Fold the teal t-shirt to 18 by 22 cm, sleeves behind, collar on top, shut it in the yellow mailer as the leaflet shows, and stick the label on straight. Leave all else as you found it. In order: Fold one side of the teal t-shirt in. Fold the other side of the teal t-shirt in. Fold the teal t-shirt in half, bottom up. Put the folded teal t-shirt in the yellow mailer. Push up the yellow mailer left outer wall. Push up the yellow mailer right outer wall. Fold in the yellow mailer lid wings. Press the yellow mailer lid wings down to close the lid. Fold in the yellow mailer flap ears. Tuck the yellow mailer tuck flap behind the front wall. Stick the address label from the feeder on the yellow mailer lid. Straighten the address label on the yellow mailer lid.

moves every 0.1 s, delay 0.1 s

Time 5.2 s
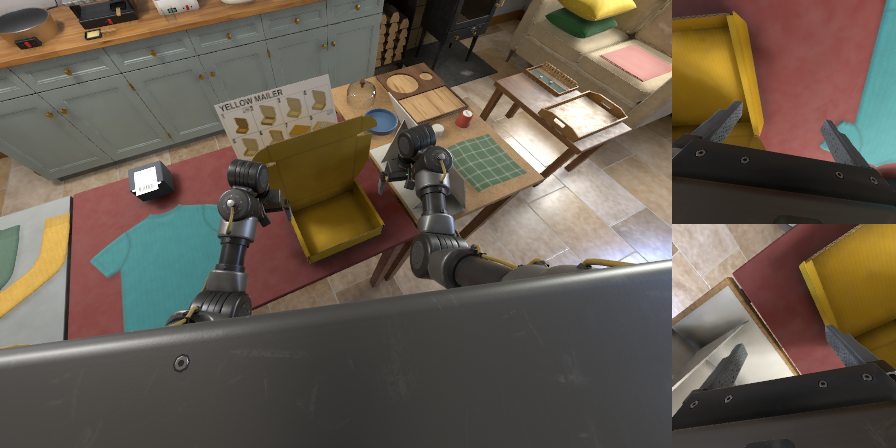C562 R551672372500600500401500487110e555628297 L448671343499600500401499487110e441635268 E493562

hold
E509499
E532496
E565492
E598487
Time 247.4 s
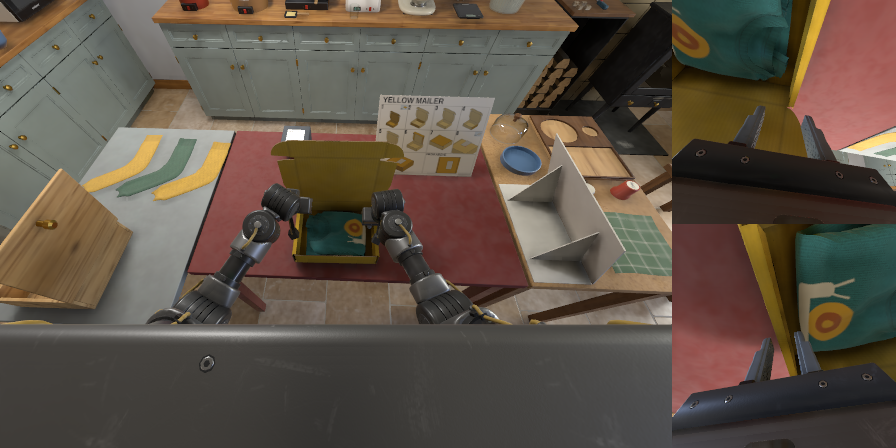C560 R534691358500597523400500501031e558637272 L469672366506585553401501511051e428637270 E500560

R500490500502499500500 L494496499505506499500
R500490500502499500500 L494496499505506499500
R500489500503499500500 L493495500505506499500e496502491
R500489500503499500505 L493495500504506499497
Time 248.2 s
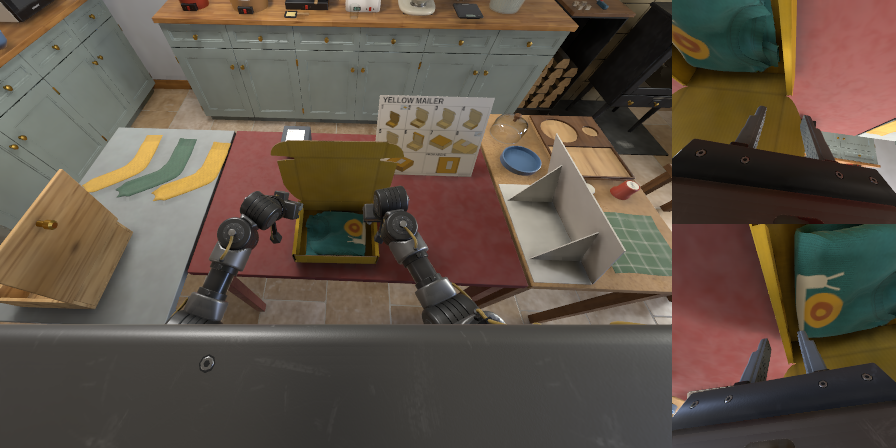C560 R534682359499595530400500497039e561638270 L464668366519576562404501529048e425640262 E500560

R506483502511490503500 L485492501507511496500
R509484502512489504500 L485492501507510496500
R508489502508492502500 L490495501
Re503502495 L496499500501503499500
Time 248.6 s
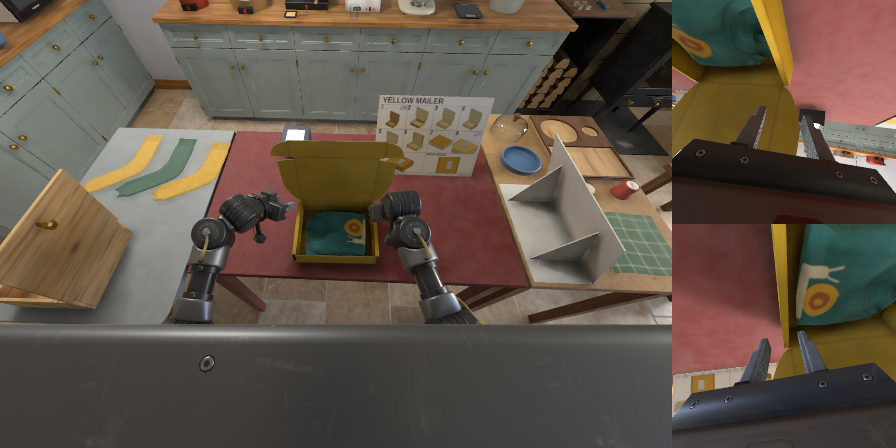C560 R536676359491590542401497484039e559640262 L458665367532569565409502542048e422640260 E500560

Re512500503 L500500501500501500500
R502500501501500501503e511500502
R507493503505495502500e497501495 L495496502503504499500
R513486503509491503500e481501489 L488493502505507497500
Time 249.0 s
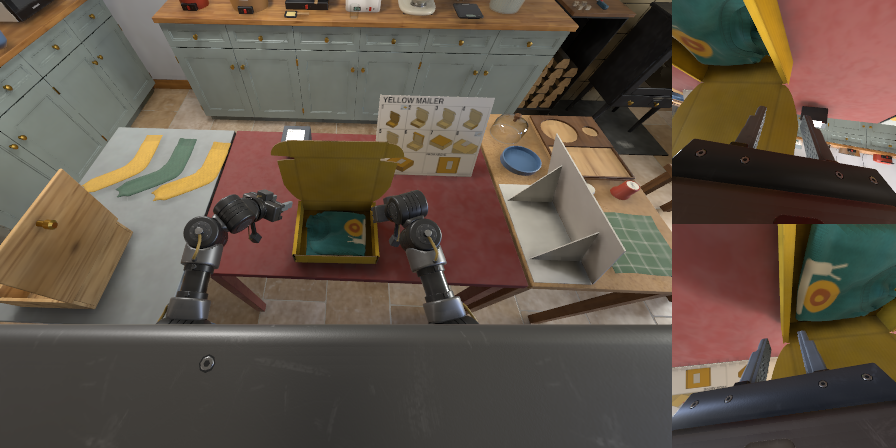C560 R538674359488588546402497480042e561641260 L457665367535567565411502545048e420639260 E500560

R510488501508492502500e484501492 L488494501504506497500
R504495500e502500500 L494498500502503499500
Re516500505
R503500501500500501500e518499507
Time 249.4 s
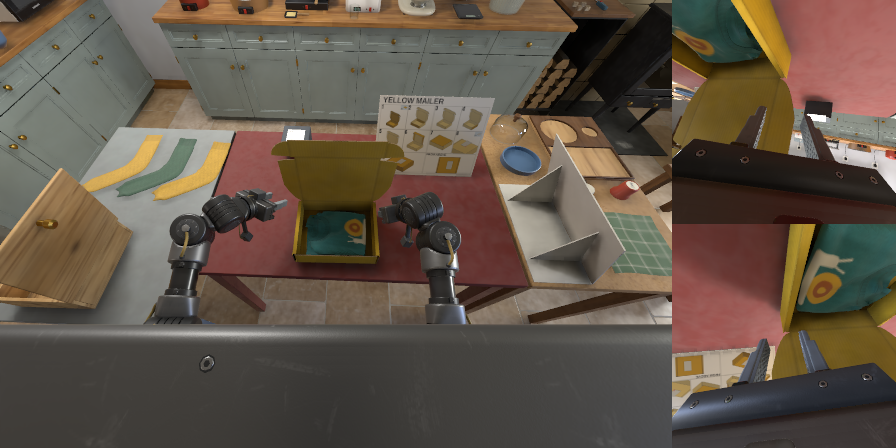C560 R542670361482584552404498472042e561641259 L454663367541563566414502551048e417638261 E500560

R508494503504496502500e510499505 L497498501502503499500
R514486505509491503503e497499504 L490494502505508497497
R516482506513488504500 L486492503507510496500
R514483507513487504500 L488493503507511496500
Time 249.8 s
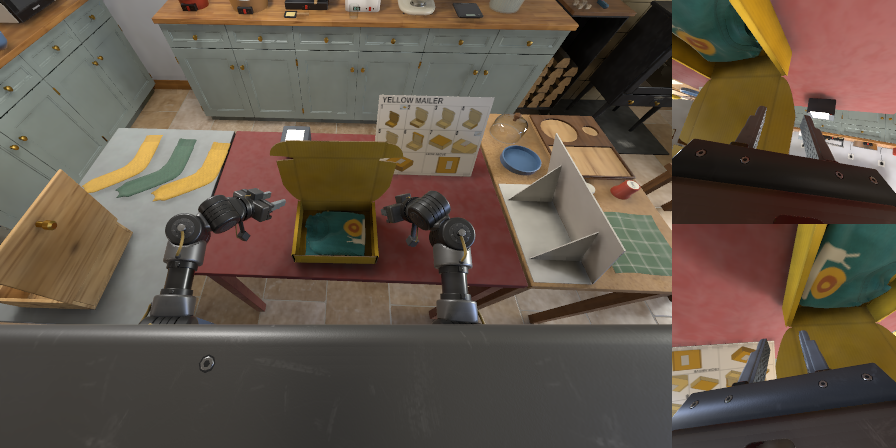C560 R545667362476579557407497464045e561641260 L451661368547559566418502557048e411637262 E500560

R513486508513486504500 L493493504506510496500
R511489508511487505500 L497494505505509496500
R508491508510487506500 L500495505504509496500
R505490508508488506500 L499495505504509496500
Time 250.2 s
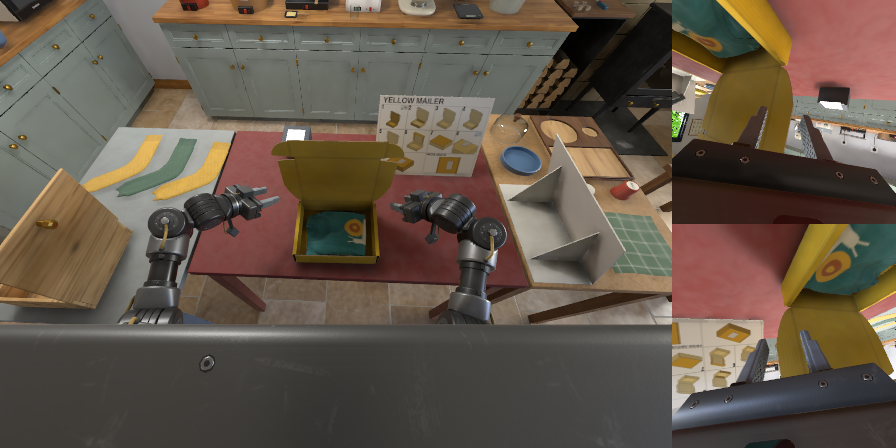C560 R550661365459566564415499447045e568639264 L448659369559551563427501568045e405634266 E500560

R502491508507488507500e531494513 L498495507503508496500
R502492510507488507500e536492513 L497496507503508496500
R503494510506488507500e537490513 L499496508503508497500
R504493510506489506500e533488514 L500496509503507497500
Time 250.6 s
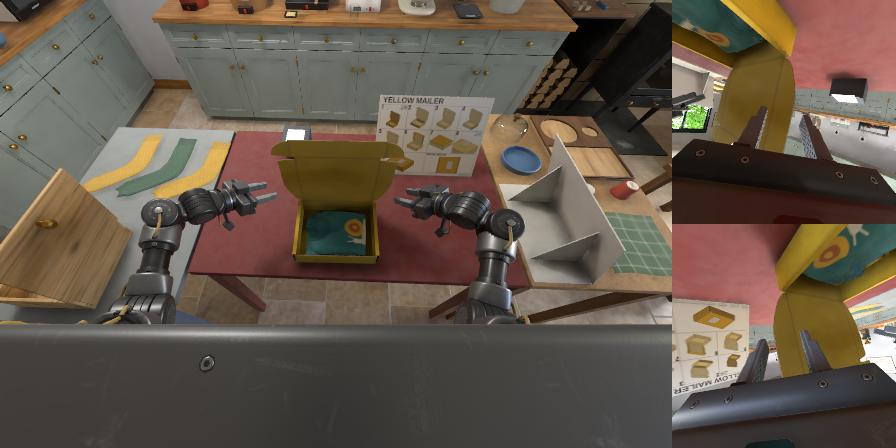C560 R551658368445556562425498434045e579637268 L448657372568545558434502576045e403631271 E500560

R503494510506489506500e530487515 L501496509503507497500
R502495511506490506500e527486516 L499497508503507497500
R501496511506490506500e525485518 L499498509502507497500
R501496511506490505500e523483519 L499498509502506497500
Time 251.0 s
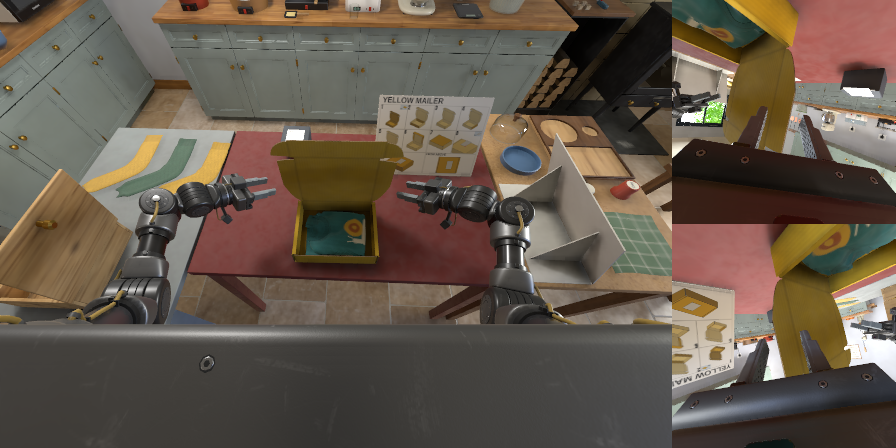C560 R552655373430544556437498422045e593631277 L448656376576539552444501583045e400625281 E500560

R501497510505491505500e517483521 L501498509502506497500
R502498509504492505500 L501498508502506497500
R501499506503494503500 L500498506502504498500
R500499503
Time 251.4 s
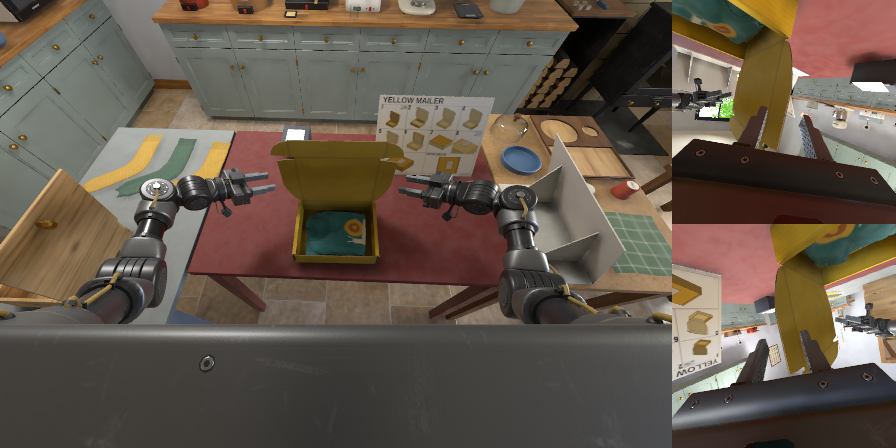C560 R553654377421536550447499416045e598625283 L448655379582535546450501587045e399621288 E500560

hold
hold
L500499499
R498502502 L503501501
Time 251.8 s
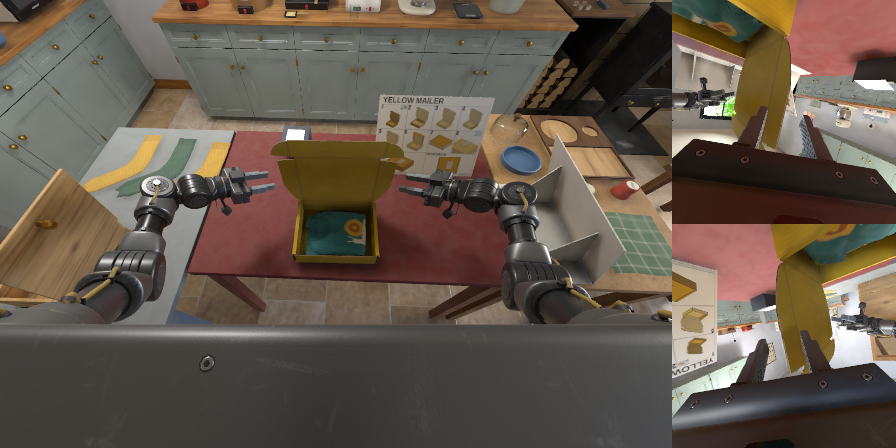C560 R553654378420535548449500414045e599624285 L448655380582534546451500587045e399620289 E500560

R491505506 L509504506
R485506510500500501500 L515506509
R483507512 L518507511
R483507511 L518507510500501501500
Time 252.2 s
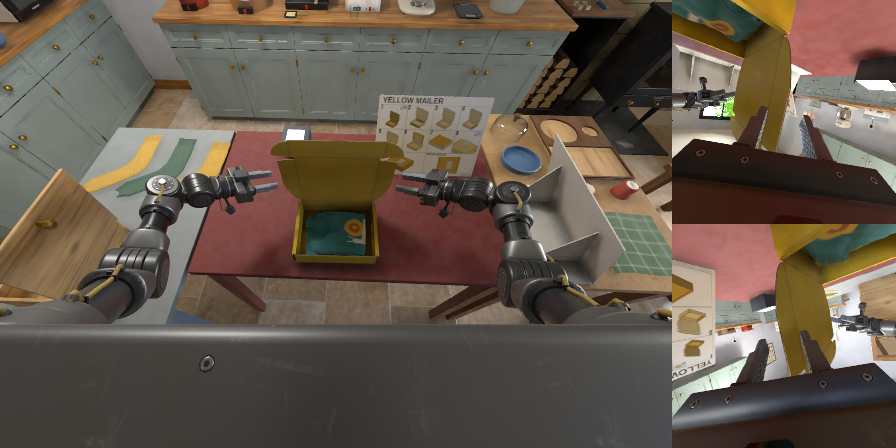C560 R549656380419534548449500414045e595623289 L452656382582534546451500587045e402619292 E500560

R484507511 L517506510
R483508510 L518507509
R483507511500501500500 L518507510
R485506508500501500497 L516506508500499501497
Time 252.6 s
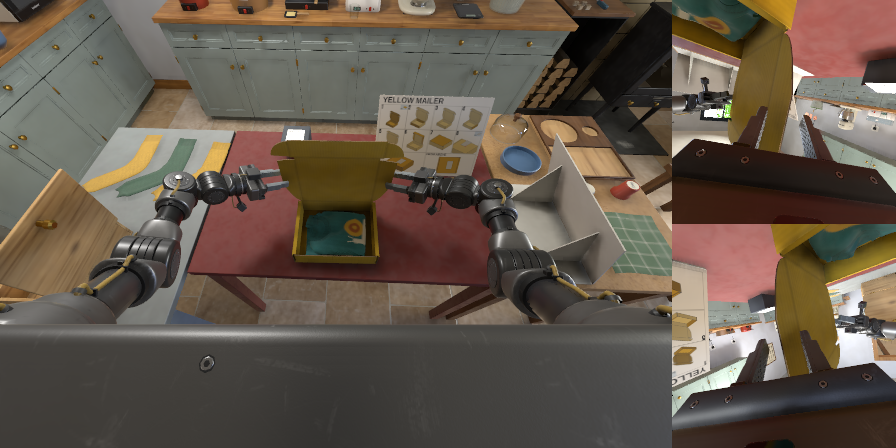C560 R542659385419534548449500414045e592622292 L458659386583534545452500588045e406617297 E500560

R490503503500502500500 L510503502500498500496
R495501496500503500497 L504501496500496500497
R498500493500504500500 L502500493500496500500
R497499492500504500497 L502499492500496500497
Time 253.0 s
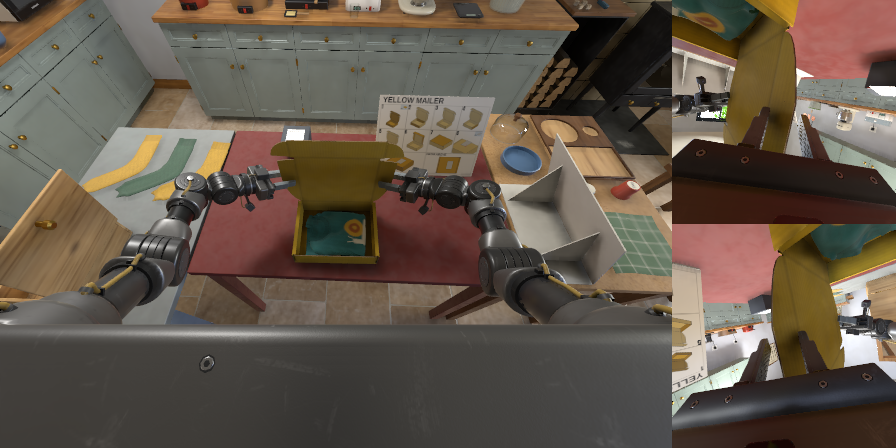C560 R538661385421534551446500416040e588624290 L463661387581534548449500586039e410621294 E500560

R497499494500504500500 L503499493500496500500
R497501495500504500497 L503500495500496500497
R496501495500504500500 L503500495500496500500
R495500494500504500497 L503500494500496500497
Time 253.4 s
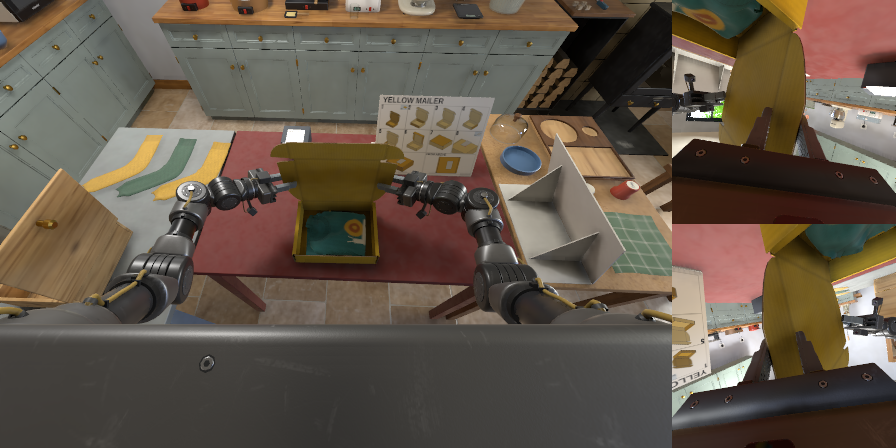C560 R537661383424534555441500419034e586629284 L464661384578535552444500583033e411626287 E500560

R495499494500504500500 L504500493500496500500
R495500494500505500497 L504500494500495500497
R496500496501508500500 L504500496500492500500
R497500498500511500497 L504500498500489500497
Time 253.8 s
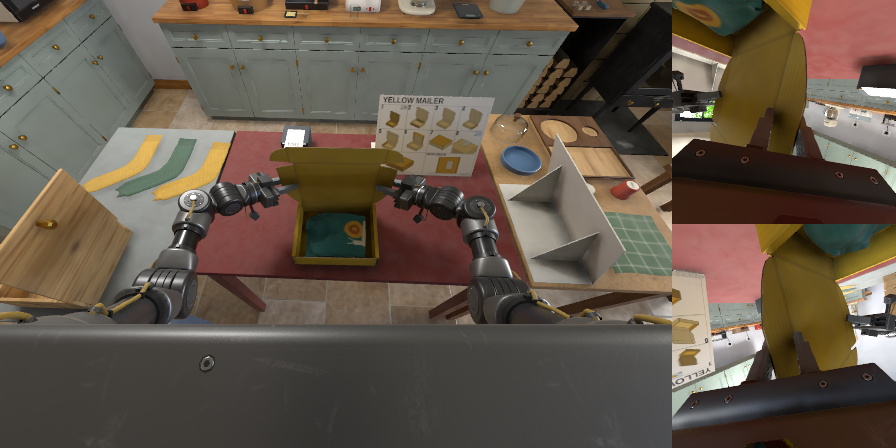C560 R536661381428534561435500424029e582633277 L465661382574535558439500579028e414631280 E500560

R497500498500512500500 L504500498500488499500
R496499499500512501497 L504500498500488499497e522514477
R495500499500512501500 L504500499500488500500
R496500499500510500497 L503500499500490500497
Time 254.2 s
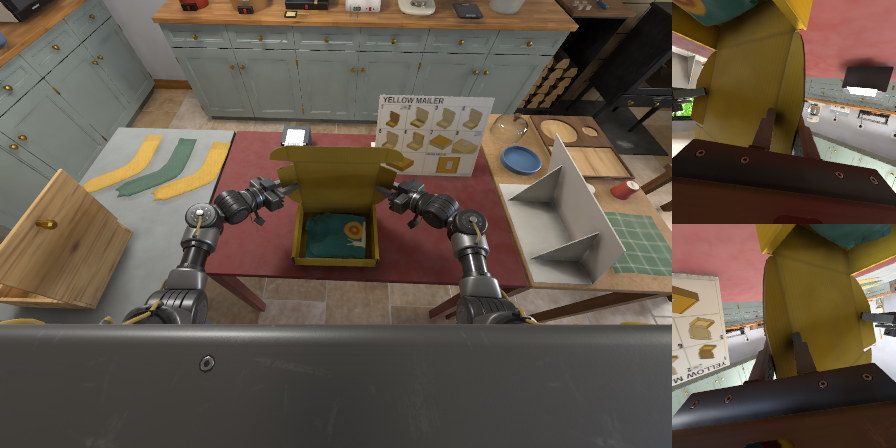C560 R535660381439534572424500436024e575638268 L465660382563535569426500567024e421636271 E500560

R497500500500506500500 L503500499500494500500
R497500501500502500497 L503500500500498499497
R498500501
R498500501501500500497 L502501501500500500497
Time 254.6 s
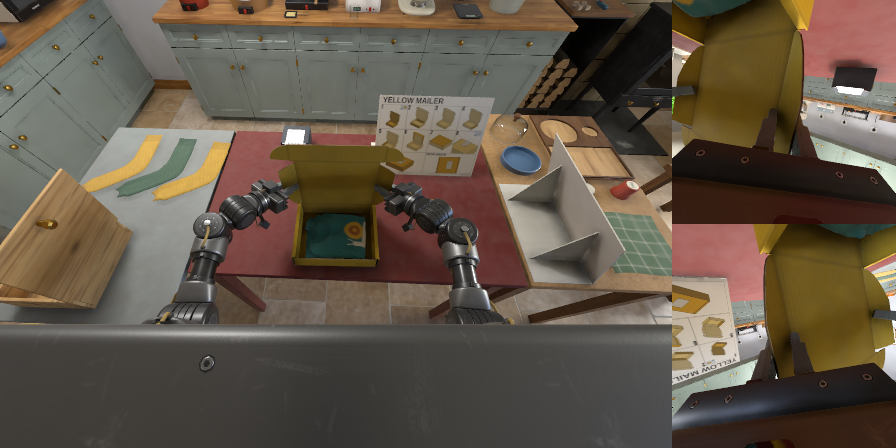C560 R535661380445535576419500441020e572639265 L466660381558535574421500562019e424638268 E500560

R498500500
R498500500500500501497 L502501500500500500497
hold
R499500501500500500497 L501501501500500500497
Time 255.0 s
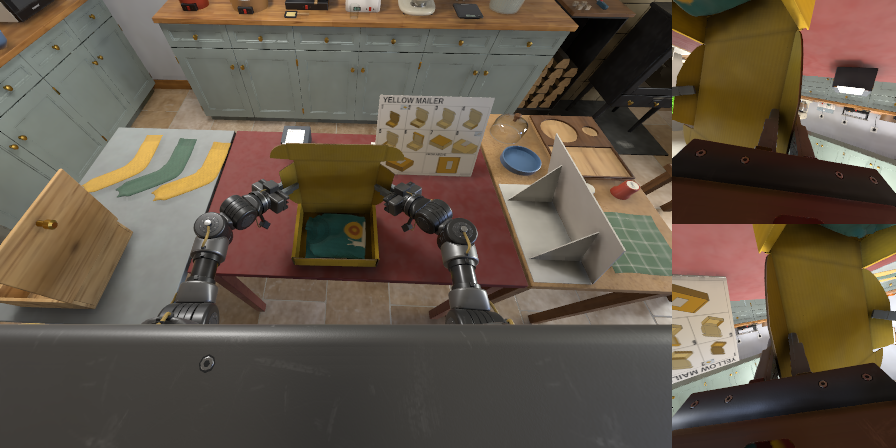C560 R534660380445534576419500441015e571639265 L466660381558535574421500562015e424638268 E500560

hold
R500500501500501500497 L500501501500500500497e491499500
Le478496501
R501500500500501500497 L499500501500499500497e469493502
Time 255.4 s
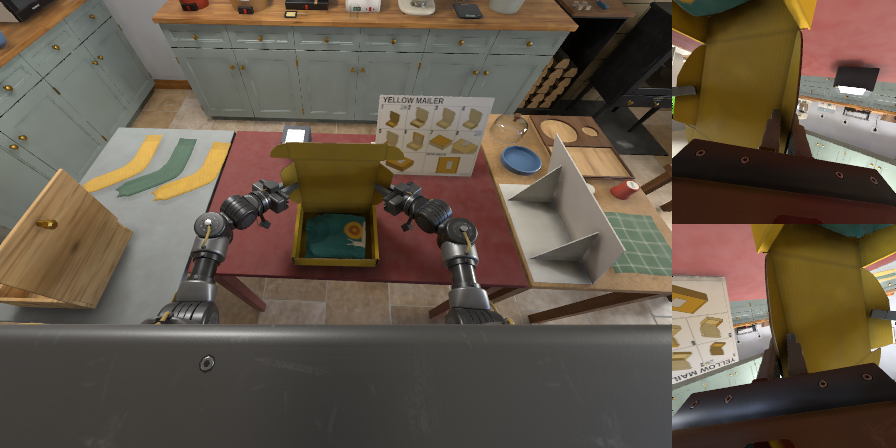C560 R534660380445534576419499441011e571639265 L466660382559535573422500562010e420637268 E500560

Le468491503
R502501501 Le469490505
hold
hold
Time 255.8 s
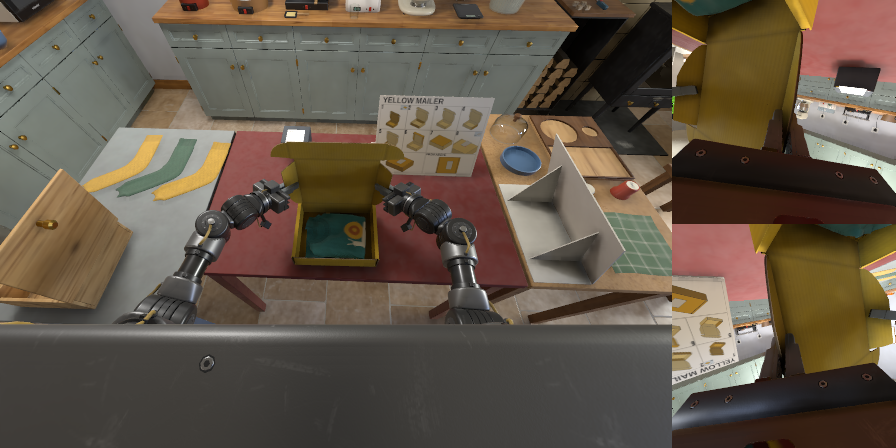C560 R534661380444534576419499441006e571639265 L467661381559534573422500562006e409634270 E500560

hold
R500500500500500500505 L500500500500500500500
hold
R500500500500500500497
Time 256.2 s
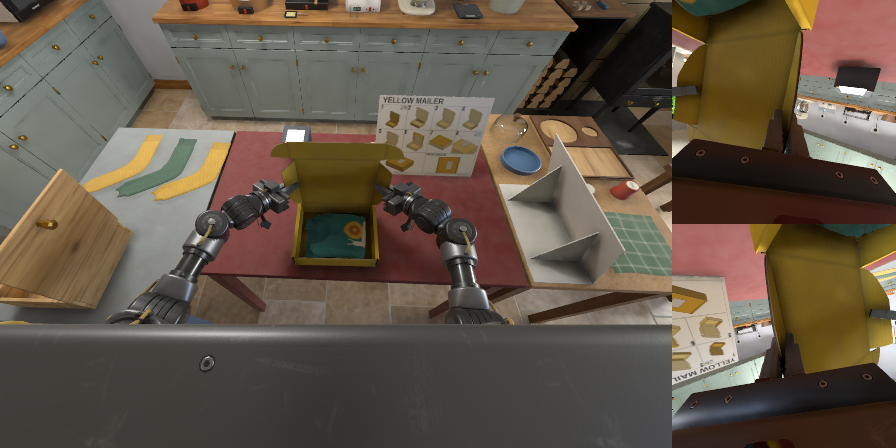C560 R534661380444534576419499441010e571639265 L467661381559534573422501563006e409634270 E500560

R499500500500500500497
hold
hold
hold
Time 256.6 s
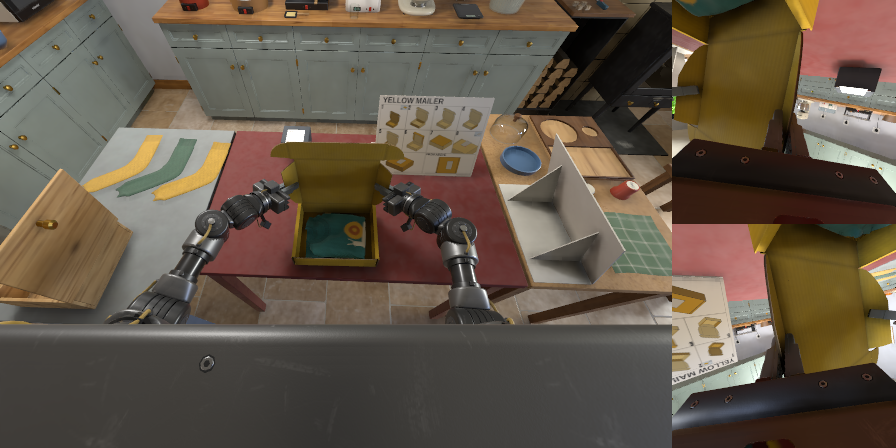C560 R534661380444534576420499440007e572639265 L467661381559534573422501563006e409634270 E500560

hold
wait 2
L500499501e495498502
Le484493505
Le476488509
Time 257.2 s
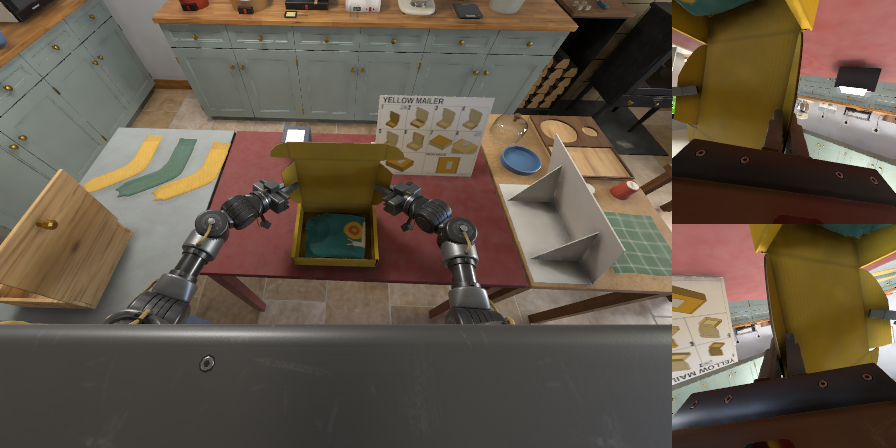C560 R534661380444534576420499441008e572639266 L467661381559534573422501563006e408633271 E500560

L500499500e475485511
Le476484512
Le478483513
L501499500e480483514
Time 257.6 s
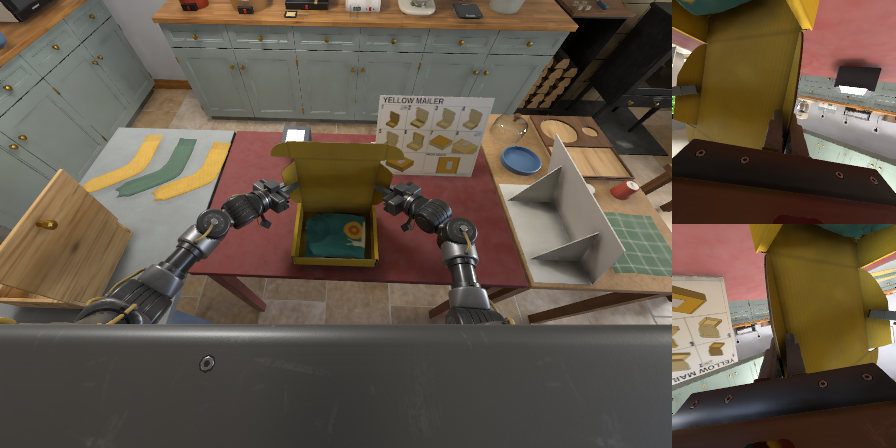C560 R534661380444534576420499441008e572639265 L467661381559534573422501562006e396626276 E500560

L501499500e482482516
Le483481516
Le486481517
L501499499e488481517
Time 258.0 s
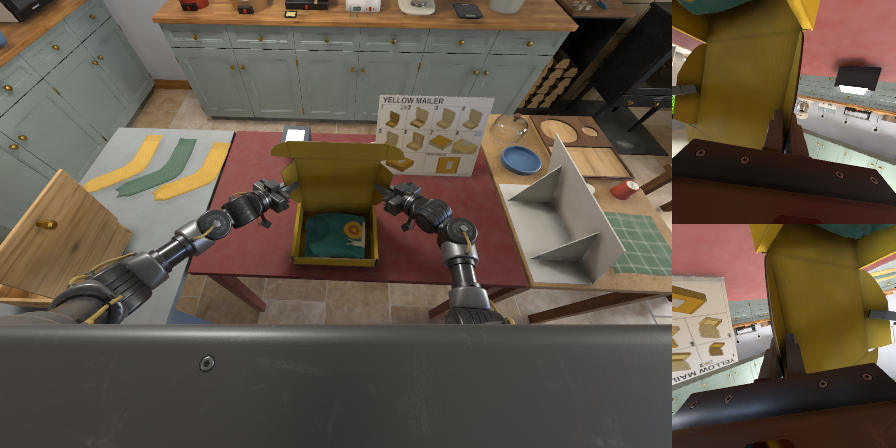C560 R534661380444534576420499441008e572639265 L467661381559535573422501562006e389618283 E500560

Le490481518
Le492481519
Le494481519
Le496481519
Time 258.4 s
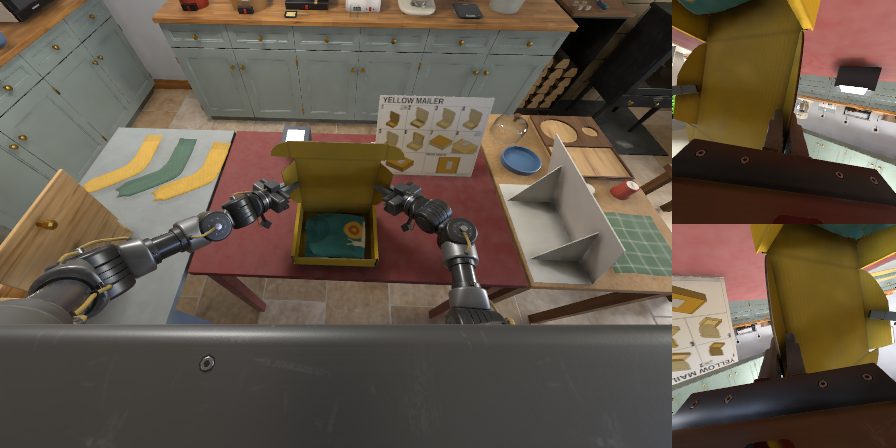C560 R534661380444534576420499441008e572639265 L467660381558535573422501562006e385610290 E500560

L502500500e498480520
Re504500499 Le500483517
R500499500e516498499 L501499500500501500503
Re528496500 L501499500
